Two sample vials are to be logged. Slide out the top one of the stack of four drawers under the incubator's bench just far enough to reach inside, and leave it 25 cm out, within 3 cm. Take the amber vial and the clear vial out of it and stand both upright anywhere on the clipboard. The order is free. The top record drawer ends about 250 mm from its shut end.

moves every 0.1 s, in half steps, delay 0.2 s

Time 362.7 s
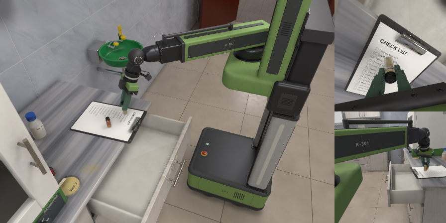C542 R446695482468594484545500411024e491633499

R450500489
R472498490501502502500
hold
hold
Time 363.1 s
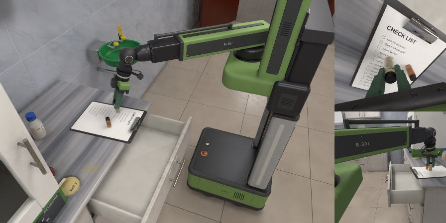C542 R436696483468594485542500409024e482633501

hold
R500502500
R500510500e497510499
R500524500e497524499
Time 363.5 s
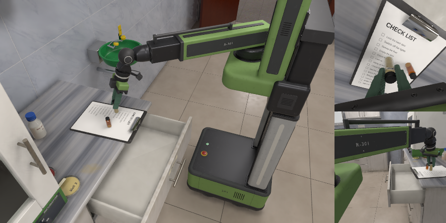C542 R435695482468593485541500409024e481633500

R500538500e497538499
R500540500e497540499
R500528500e497528499
hold
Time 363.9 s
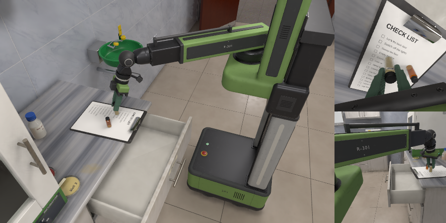C542 R435700482468593485541500409024e481636500

R500504500499500498504
hold
hold
hold
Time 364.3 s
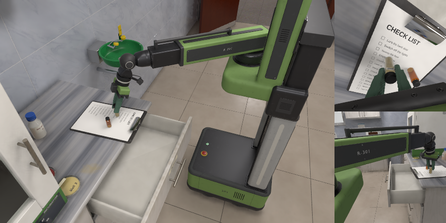C542 R435702482467593485541500409025e481639500

hold
R499504498502500499526
hold
R500500500500500500500
hold
